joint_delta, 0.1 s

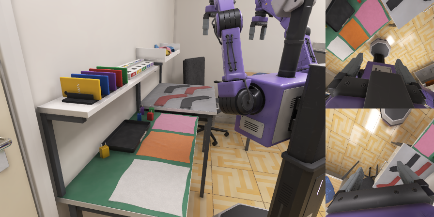R joints 155 11 0 37 96 162 97, 497 -362 1236, 0 0 -100, 0 100 0, 94. L joints 163 0 39 50 59 -160 103, 421 76 1259, 0 0 -100, 0 -100 0, 94. Torso joints 605. Base. Camera -412 825 1254, 82 -45 -35, -48 -88 2

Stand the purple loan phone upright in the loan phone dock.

R486495491482491520477500 L493498498492501497499500 B501500515
